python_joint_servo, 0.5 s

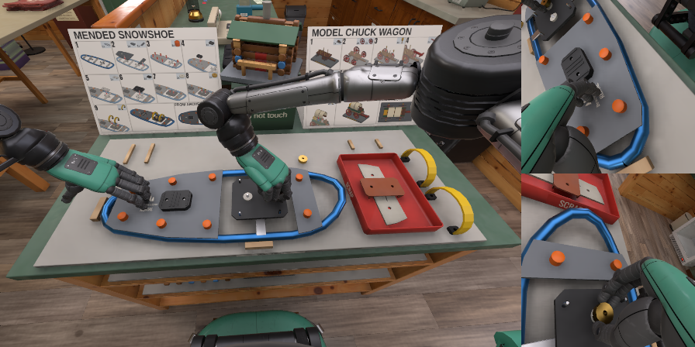R joints 104 10 -110 86 109 -108 -162, 408 -49 881, -1 0 -100, -56 -83 1, 22, tips 15 28 125, 24 65 125, 7 65 126, -10 40 66, -22 39 59. L joints -42 101 36 112 114 -64 -69, 397 320 877, 1 24 -97, 0 97 24, 96, tips 15 29 114, 21 -122 114, 4 -122 115, -13 -123 111, -29 -119 90. Torso joints 234. Base. Head -3 43. Camera 139 -6 1279, 63 -4 -78, -6 -100 1
right.servo_j([1.819, 0.177, -1.917, 1.507, 1.904, -1.877, -2.836])
right.gripper.move(0.022)
right.move_thumb(0.015, 0.028, 0.125)
right.move_index(0.024, 0.065, 0.125)
right.move_middle(0.007, 0.065, 0.126)
right.move_ring(-0.010, 0.040, 0.066)
right.move_little(-0.022, 0.039, 0.059)
left.servo_j([-0.731, 1.769, 0.624, 1.947, 1.993, -1.109, -1.208])
left.gripper.move(0.096)
left.move_thumb(0.015, 0.029, 0.114)
left.move_index(0.021, -0.122, 0.114)
left.move_middle(0.004, -0.122, 0.115)
left.move_ring(-0.013, -0.123, 0.111)
left.move_little(-0.029, -0.119, 0.090)
torso.move(0.234)
base.move(0.000, 0.000, 0.000)
head.move(-0.061, 0.751)

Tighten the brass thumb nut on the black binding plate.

right.servo_j([1.749, 0.338, -1.853, 1.418, 2.197, -1.673, -2.164])
right.gripper.move(0.003)
right.move_thumb(0.017, 0.050, 0.118)
right.move_index(0.023, 0.055, 0.122)
right.move_middle(0.005, 0.054, 0.121)
right.move_ring(-0.010, 0.040, 0.063)
right.move_little(-0.021, 0.040, 0.057)
left.servo_j([-0.742, 1.793, 0.613, 1.946, 1.968, -1.100, -1.186])
left.move_index(0.021, -0.123, 0.113)
left.move_middle(0.004, -0.118, 0.118)
left.move_little(-0.028, -0.119, 0.090)
